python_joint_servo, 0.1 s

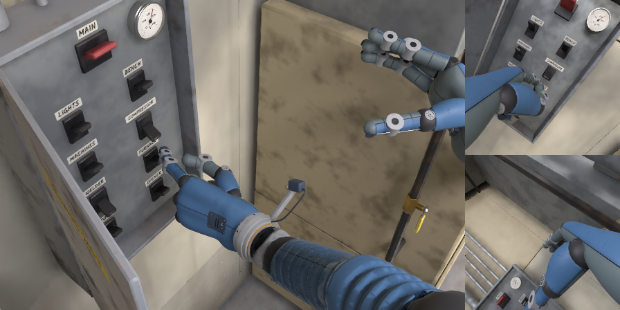R joints 95 48 48 122 -36 94 25, 743 -248 1475, 84 53 12, 48 -83 28, 154, tips 26 -17 196, 37 167 199, 7 168 200, -22 168 194. L joints 88 -13 16 50 7 40 47, 1002 -93 1211, 59 -70 -40, -79 -59 -15, 0, tips 56 -124 151, 50 -176 194, 9 -65 103, -19 -60 95. Torso joints 624. Camera 502 426 2004, 44 -53 -72, -77 -63 -1
right.servo_j([1.651, 0.833, 0.845, 2.132, -0.632, 1.634, 0.432])
right.gripper.move(0.154)
right.move_thumb(0.026, -0.017, 0.196)
right.move_index(0.037, 0.167, 0.199)
right.move_middle(0.007, 0.168, 0.200)
right.move_ring(-0.022, 0.168, 0.194)
left.servo_j([1.542, -0.230, 0.285, 0.869, 0.116, 0.690, 0.824])
left.gripper.move(0.000)
left.move_thumb(0.056, -0.124, 0.151)
left.move_index(0.050, -0.176, 0.194)
left.move_middle(0.009, -0.065, 0.103)
left.move_ring(-0.019, -0.060, 0.095)
torso.move(0.624)

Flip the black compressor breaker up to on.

right.servo_j([1.651, 0.833, 0.844, 2.134, -0.635, 1.636, 0.433])
left.servo_j([1.536, -0.234, 0.280, 0.803, 0.135, 0.637, 0.799])
left.move_index(0.049, -0.176, 0.194)
left.move_middle(0.009, -0.064, 0.104)
left.move_ring(-0.019, -0.061, 0.095)
